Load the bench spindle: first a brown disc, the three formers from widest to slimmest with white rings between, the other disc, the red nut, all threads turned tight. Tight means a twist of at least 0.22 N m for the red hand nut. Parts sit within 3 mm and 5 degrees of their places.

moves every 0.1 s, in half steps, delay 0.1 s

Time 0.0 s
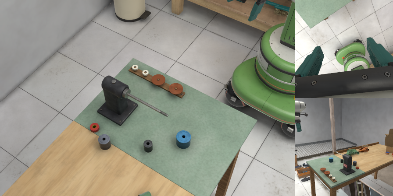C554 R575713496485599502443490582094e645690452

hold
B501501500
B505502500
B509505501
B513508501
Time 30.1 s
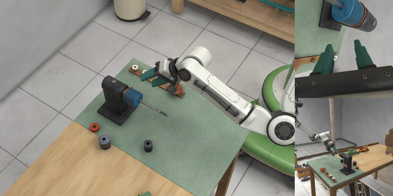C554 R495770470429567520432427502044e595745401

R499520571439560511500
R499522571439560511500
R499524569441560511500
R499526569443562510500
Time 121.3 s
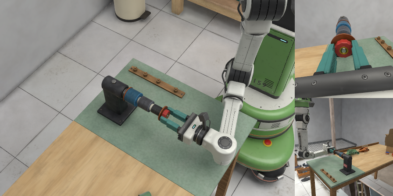C554 R509775435419501558558508581034e581775480

R500500500410500565500
R501500502410500565500
R501500502408500565500
R501500502408500565500
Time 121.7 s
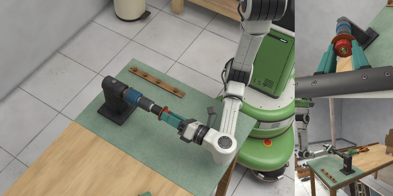C554 R509775435418501558537578551034e580775481

R501500502410500565500
R501500502410500565500
R501500502410500565500
R501500502410500565500
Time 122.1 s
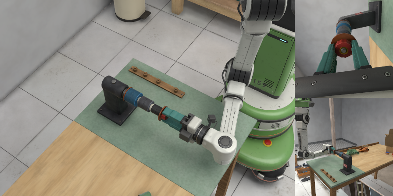C554 R509775435418501557493599489034e581775481

R501500502408500565500
R501502502408500565500
R501502502410502565500
R501502502410502563500e494500502
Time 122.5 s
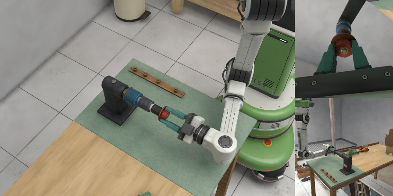C554 R509775435418500557454558433034e581775481

R501502502408500563500
R501502502408500563500
R500502500410500563500
R500502500410500563500
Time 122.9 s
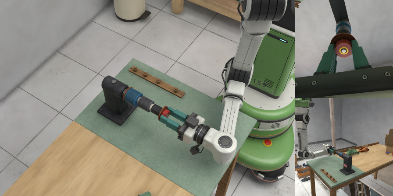C554 R509775435418499557444481419034e581775481

R500502500408500563510
R500502500408500563500
R500502500415500559500
R500502500446500538500
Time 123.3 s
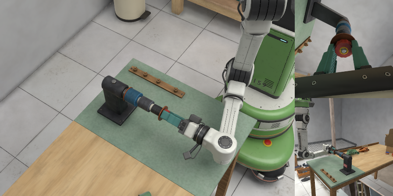C554 R509775436418499557469416455036e581775481

R500500500479500514500
hold
hold
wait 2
R500500500536500473500
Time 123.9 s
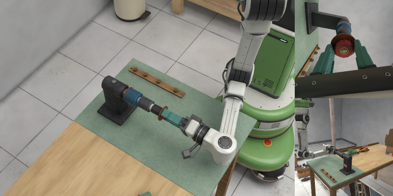C554 R509775435418499558479407470044e581775481

R500500500573500448500
R500498500588500438500
R500498500588500438500
R500500500588500438500
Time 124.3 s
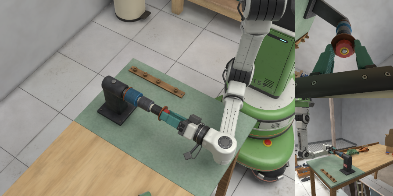C554 R509775435418500557456437437044e581775481

R500500500590500437500e492500502
R500500500590500437500
R500500500590500437500
R500500500590502437500
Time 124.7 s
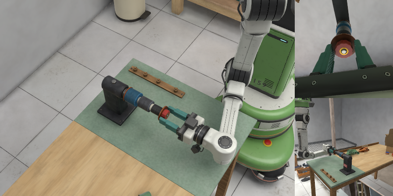C554 R509775435418500557443511418044e581775481

R500498500590500437500
R500498500588500438500
R501500502588500438500
R500500500590500437500
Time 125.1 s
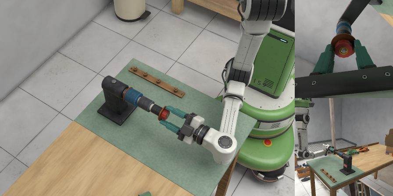C554 R509775435418500557465579450044e581775481

R500500500590500437500
R500500500590500437500
R500500500590502437500
R500498500590502437500
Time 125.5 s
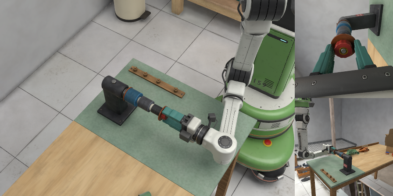C554 R509775435418500557509599512044e581775481

R500498500588500438500e492498502
R500500500588500438500
R500500500590500437500
R500500500590500435500
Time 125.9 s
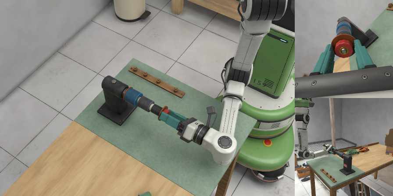C554 R509775435418500558547558566044e580775481

R501500502590500435500
R500500500590500437500
R500500500590500437460
R500498500588500438460
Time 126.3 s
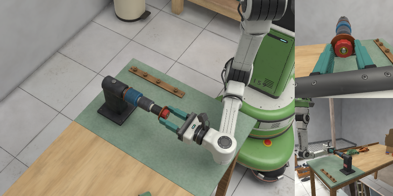C554 R509775435418500558557482580044e580775481

R500498500583500441460
R502500499554500462500
R502500499521500486460
R500500500503500497465
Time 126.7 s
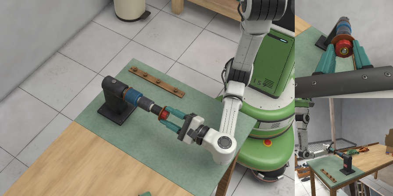C554 R509775435419500558538424553035e580775481

hold
hold
hold
hold
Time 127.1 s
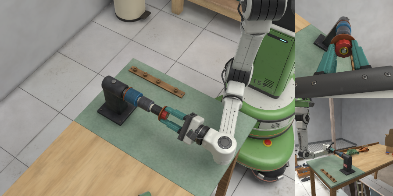C554 R509775435419500558537423552034e580775481

hold
R500500500464500527500
R500500500427500552500
R500500500412500562500
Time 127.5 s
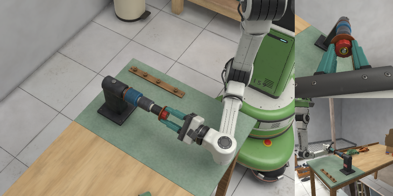C554 R509775435419500558542431559034e580775481

R500500500412500562500
R500500500412500562500e495500504
R500500500410500565500
R500500500410500565500
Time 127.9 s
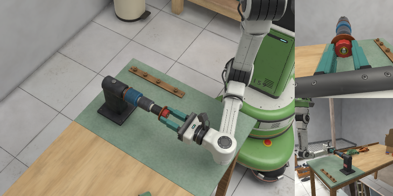C554 R509775435418501558558503582034e580775481

R500500500412500562500
R500500500412500562500
R500500500412500562500
R500500500410500563500
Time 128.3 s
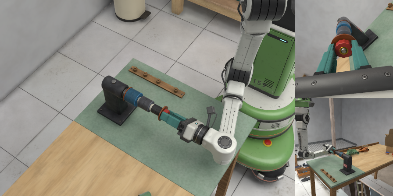C554 R509775435418500558539573555034e580775481

R500500500410500565500
R500500500412500562500
R500500500412500562500
R501500502412500562500
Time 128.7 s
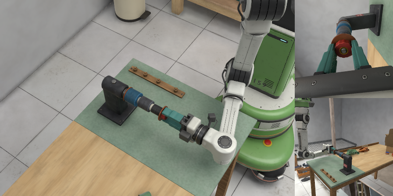C554 R509775435418500557497600496034e581775481

R500500500410500563500
R500500500410500563500
R500500500410500563500e494500502
R500500500412500562500
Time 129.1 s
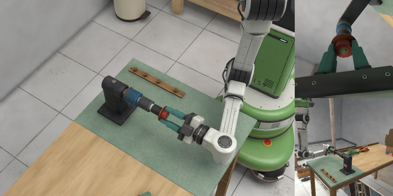C554 R509775435418500557457566438034e581775481

R500500500412500562500
R500500500410500563500
R500500500414500562500
R500500500526500482500
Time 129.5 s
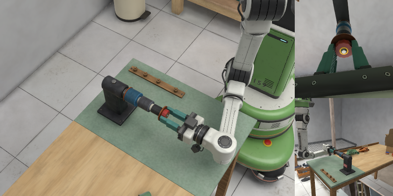C554 R509775436418500557443494418034e581775481

hold
hold
hold
hold
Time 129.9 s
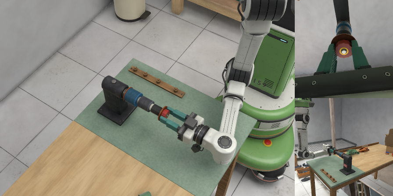C554 R509775436418500557443507418034e581775481

R500498500497500503500
R500498500491500507500
R500498500486500510500
R500498500484500511500
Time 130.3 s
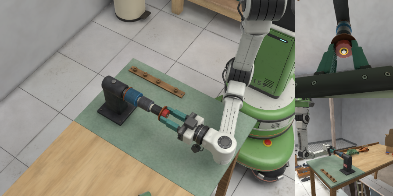C554 R509775436418500557443503418034e581775481

R500498500484500511500
R500498500484500511500
hold
hold
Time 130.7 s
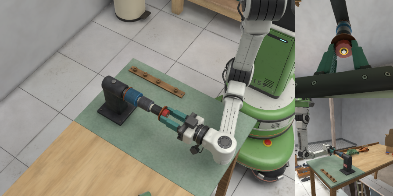C554 R509775436418500557443493418034e581775481

R500498500495500504500
hold
hold
R500498500497500503526
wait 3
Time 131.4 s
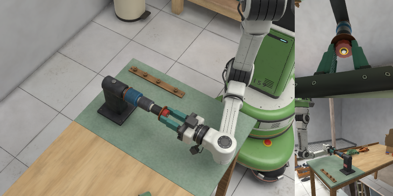C554 R509775435418500557443492418037e581775481

hold
hold
hold
hold
R505500496
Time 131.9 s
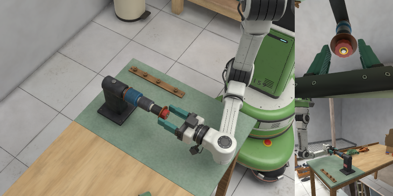C554 R509775435418500557443491418060e581775481

R512500492
R523496485497496497500
R532492481493492491500
R532486483490486488500
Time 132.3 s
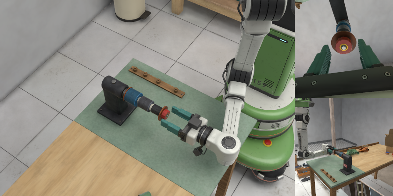C554 R512775433417502556444491417060e581775480

R528482488489482482500
R524478491486480479500
R524476491485478477500
R524474491485478477500
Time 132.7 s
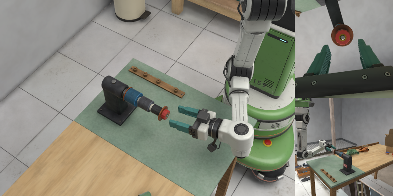C554 R518771430412518543454489412060e582775485

R523476492484478480500e508496523
R519480493487482483500
R513486496492488488500
R508492498496494493500
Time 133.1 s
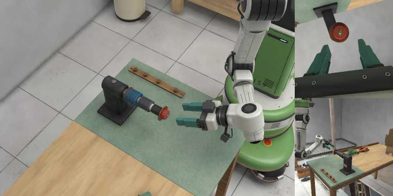C554 R523766429410535527466486407060e583774490

R504496499497498497500
hold
hold
hold
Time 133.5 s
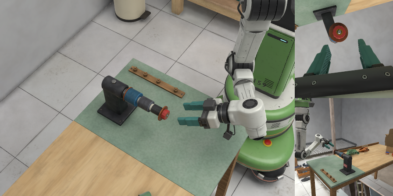C554 R524765428411537525468485407060e583774490

hold
hold
hold
hold
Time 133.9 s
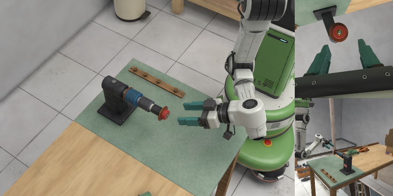C554 R524765428411537525467485407060e583774490

hold
hold
hold
hold
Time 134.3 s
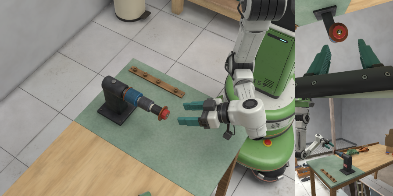C554 R524765428411537525467485407060e583774490

done
